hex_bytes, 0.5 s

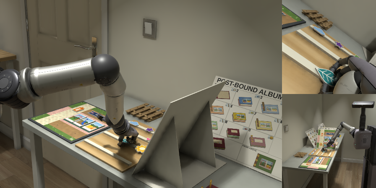R -38 703 1286, -15 97 21, 75 -3 66, 11, tips 14 24 89, 16 58 91, 6 37 58, -8 34 52. Base. Camera 1509, 1 35 94, 100 -3 0

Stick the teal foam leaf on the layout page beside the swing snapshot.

800800800800800800FFF8008057FD7FB7F880F8008047CE8008007E6800800800
